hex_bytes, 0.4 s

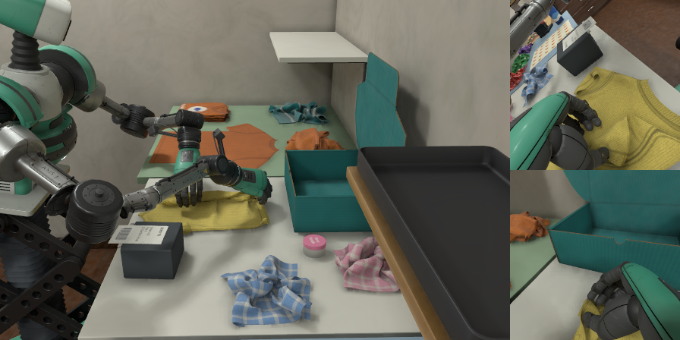R -8 582 1207, -3 76 64, 100 -3 8, 17, tips 15 32 124, 21 64 126, 3 65 125, -13 66 122, -28 67 110. L -196 591 1173, 0 100 -2, -2 2 100, 32, tips 15 -24 124, 22 -71 125, 4 -73 125, -14 -72 122, -29 -74 111. Base. Camera 1418, 0 40 92, 100 0 0

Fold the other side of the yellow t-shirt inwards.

7F98067EE800800800AC27FD8028028048017FD8038228088007FE7EA80481A7F880B80C80785580E8007787FD7E97FF8017F28097FE7D58018117CB7F9800800800800800800
